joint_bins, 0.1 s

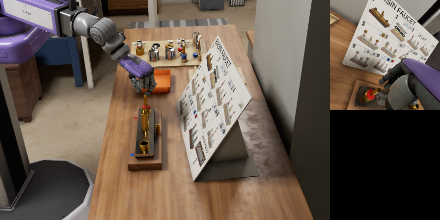R joints 31 87 31 14 -52 -22, 602 -268 136, 1 2 -100, 97 -24 0, 16, tips 15 32 122, 24 65 123, 6 63 123, -8 29 71, -18 30 63. Torso joints 708. Camera 832 -1480 824, -11 84 -53, 99 11 -4

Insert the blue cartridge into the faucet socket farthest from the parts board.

128 128 128 128 128 128 47 128 128 128 128 128 128 128 128 128 128 129 129 128 128 128 128
